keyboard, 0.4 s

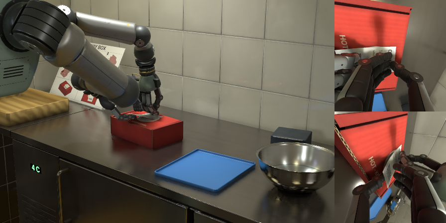R -120 525 1807, 78 58 24, 44 -78 44, 14, tips 0 -17 145, 23 15 146, 0 15 146, -23 15 146. L -52 531 1860, 13 99 11, 70 -17 69, 0, tips 0 7 144, 23 -5 145, 0 -7 148, -23 -2 146. Base. Camera 632, 0 28 96, 100 0 0

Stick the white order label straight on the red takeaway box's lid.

L> a1 f9 s1
